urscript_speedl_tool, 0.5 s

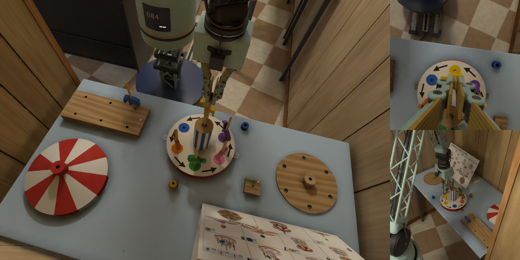R 80 542 418, 0 100 0, 97 0 -25, 6. Camera 733, 5 88 48, 100 -5 0

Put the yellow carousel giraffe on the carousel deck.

speedl(in_tool([-0.001, -0.002, 0.042, 0.00, 0.00, 0.00]), a=5)
rq_move(255)
